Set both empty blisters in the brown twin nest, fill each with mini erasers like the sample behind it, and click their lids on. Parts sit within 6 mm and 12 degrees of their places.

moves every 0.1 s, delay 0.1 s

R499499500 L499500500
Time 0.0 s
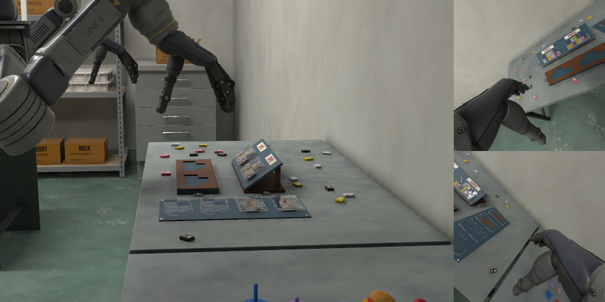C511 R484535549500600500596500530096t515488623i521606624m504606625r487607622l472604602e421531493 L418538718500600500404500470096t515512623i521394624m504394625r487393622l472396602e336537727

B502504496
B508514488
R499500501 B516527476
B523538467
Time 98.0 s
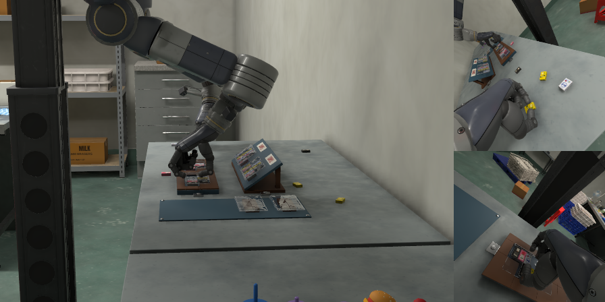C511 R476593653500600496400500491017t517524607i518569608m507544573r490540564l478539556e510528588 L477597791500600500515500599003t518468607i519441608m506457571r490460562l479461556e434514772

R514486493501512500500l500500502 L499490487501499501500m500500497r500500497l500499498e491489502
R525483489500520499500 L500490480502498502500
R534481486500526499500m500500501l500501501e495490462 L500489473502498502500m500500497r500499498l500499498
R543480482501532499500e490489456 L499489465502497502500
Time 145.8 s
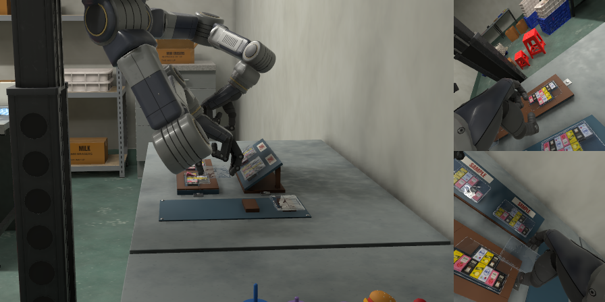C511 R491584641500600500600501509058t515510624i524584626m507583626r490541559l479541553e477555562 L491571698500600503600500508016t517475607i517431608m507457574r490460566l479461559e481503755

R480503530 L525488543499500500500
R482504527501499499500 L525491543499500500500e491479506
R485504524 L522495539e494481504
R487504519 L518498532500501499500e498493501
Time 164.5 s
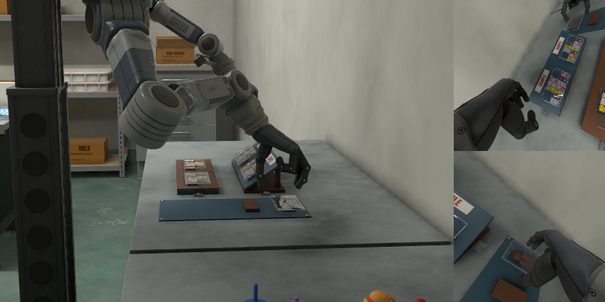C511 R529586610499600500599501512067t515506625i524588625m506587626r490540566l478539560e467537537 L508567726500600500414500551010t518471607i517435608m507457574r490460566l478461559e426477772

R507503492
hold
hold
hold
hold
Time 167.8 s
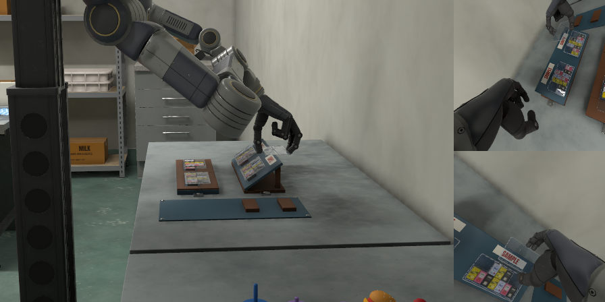C511 R526574657500600500600500509058t515509625i524582625m506583625r490541559l478541554e500539575 L507564737500600500414500551010t518471607i517435608m507457574r490460566l478461559e417482771

R470504541e505503545 L498500509
R468505540e502502545 L499499509
R466506538e498502545 L499499508
R465508537e494502545 L498501508
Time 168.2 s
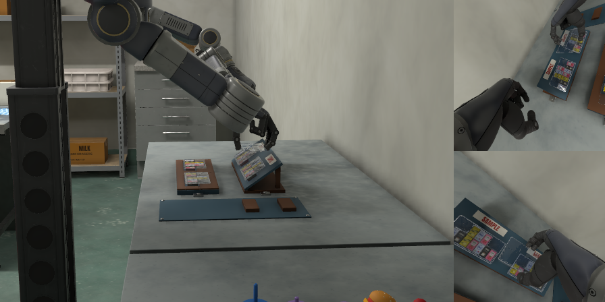C511 R513576675500600499600500509058t515509625i524582625m506583625r490541559l478541554e503540595 L506564741500600500414500551010t518471607i517435608m507457574r490460566l478461559e415484771

R462509536e490502544 L498501508
R459510535e486503544 L498501508
R457512533e483503542 L498502508
R455514530e480503539 L498503508
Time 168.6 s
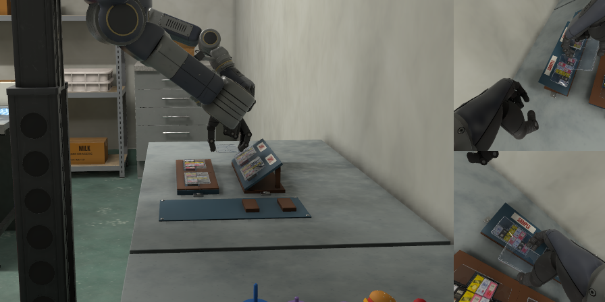C511 R495581692500600499600500509058t515509625i524582625m506583625r490541559l478541554e499541615 L506565745500600500414500551010t518471607i517435608m507457574r490460566l478461559e414487771

R458513524e479503533 L499503507
R463512518e481503526 L499503505
R472509511e485502518 L499502502
R480506506e490501511 L499501501
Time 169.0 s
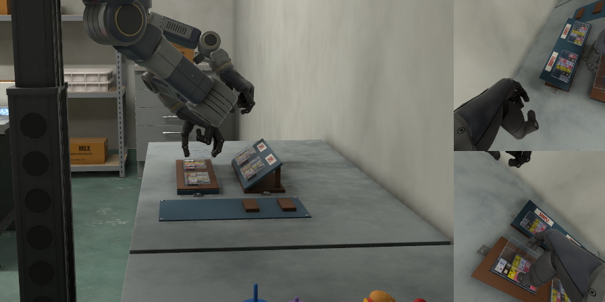C511 R478587702500600499600500509058t515509625i524582625m506583625r490541559l478541554e490543630 L506567749500600500414500551010t518471607i517435608m507457574r490460566l478461559e413489771

R490503502
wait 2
R499499499
hold
R500501496501500499500t501507500i500496500m500498500r500501499
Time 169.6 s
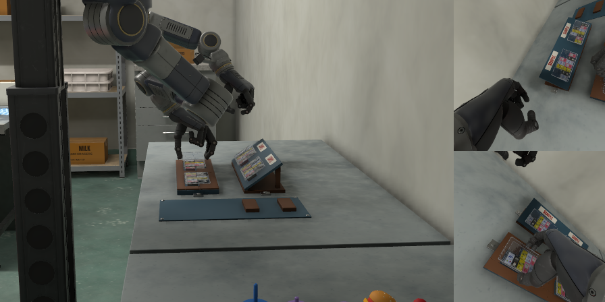C511 R474588703500600500600500509058t515509625i524582625m506583625r490541559l478541554e487543633 L506567749500600500414500551010t518471607i517435608m507457574r490460566l478461559e413489771

R501503491i500495500l500500499
R501505490501501500500r500501498
R501505493
R500505497l501501499
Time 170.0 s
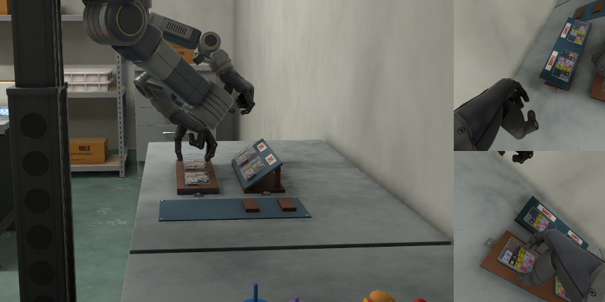C511 R475589700500600501600500509058t516509625i524582625m506583625r490542558l478541553e487545630 L506567749500600500414500551010t518471607i517435608m507457574r490460566l478461559e413489771

R499504499
R499503499
R499502499
R500501499t500504500i500498500m500499500
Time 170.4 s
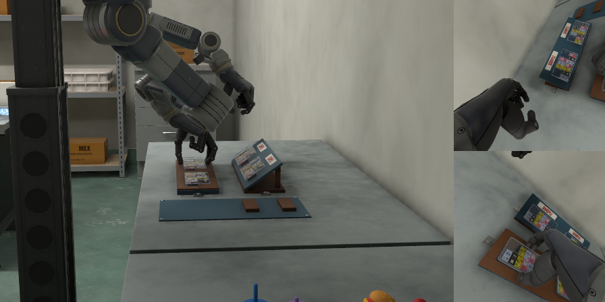C511 R475591700500600501600500508058t516509625i524582625m506583625r490542557l479542552e487546629 L506567749500600500414500551010t518471607i517435608m507457574r490460566l478461559e413489771

Rt500499500i500501500m500499500
Rt500498500i500502500m500502500
Rt500497500i500503500m500503500
Rm500504500
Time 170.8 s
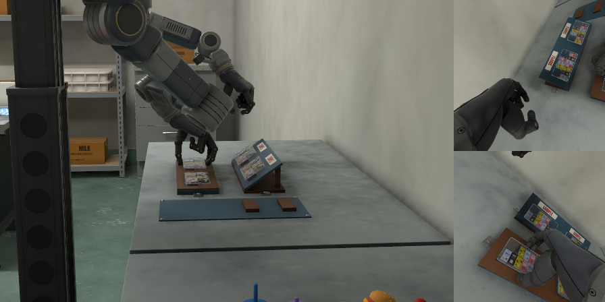C511 R475592700500600501600500508061t515508625i524583625m506584625r490542557l479542552e487546629 L506567749500600500414500551010t518471607i517435608m507457574r490460566l478461559e413489771

Rt500498500i500502500
R499497500
R498492501499499500500
R498491501t500507500i499492500m500491500r500498509l500497507
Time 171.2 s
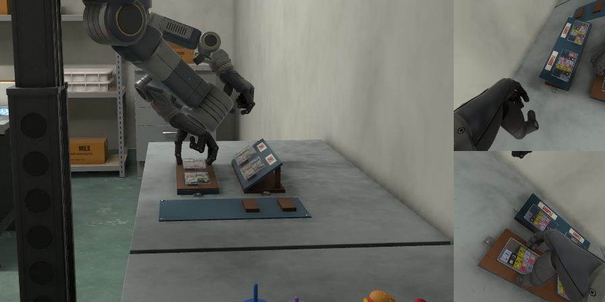C511 R475591700500600501600500508065t515506625i524586626m506587625r490542557l479542552e487546630 L506567749500600500414500551010t518471607i517435608m507457574r490460566l478461559e413489771

Rt500511500i499489500m500488500
Rm500489500
Rt500508500m500495500
Rt500503500m500498500
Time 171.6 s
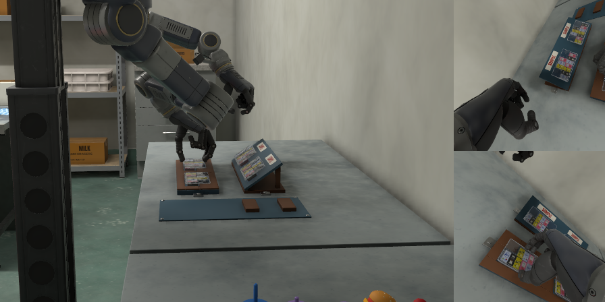C511 R475589700500600500600500509045t515516625i523575626m506576625r490540566l478539559e487545631 L506567749500600500414500551010t518471607i517435608m507457574r490460566l478461559e413489771

Rt500499500m501500500
Rt500503499i500497499m500497499r500500499l501501500
Rt500502500i500499500m500499500r501500500
R499500499r501500500
R500503499r500500501
R500505499i500501500m500501500r499500500
